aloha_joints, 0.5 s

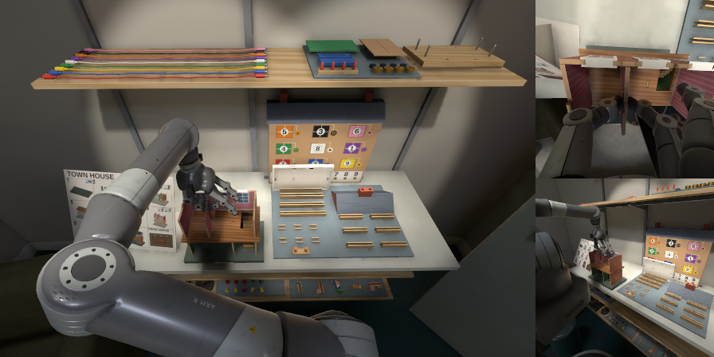R joints -69 69 -85 95 32 100 52, 592 166 237, -3 -10 -99, -29 -95 10, 0, tips 0 -13 175, 30 94 176, 0 10 178, -30 94 177. Torso joints 777. Base. Camera 18 132 890, 68 -21 -70, -30 -96 0
[-1.197, 1.196, -1.488, 1.661, 0.563, 1.746, 0.913, 0.00, 0.000, -0.013, 0.175, 0.030, 0.094, 0.176, 0.000, 0.010, 0.178, -0.030, 0.094, 0.177, 0.777, 0.000, 0.000, 0.000]

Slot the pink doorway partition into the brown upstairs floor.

[-1.195, 1.205, -1.481, 1.664, 0.577, 1.738, 0.915, 0.00, 0.000, 0.008, 0.164, 0.030, 0.094, 0.176, 0.000, -0.024, 0.157, -0.030, 0.094, 0.177, 0.777, 0.000, 0.000, 0.000]
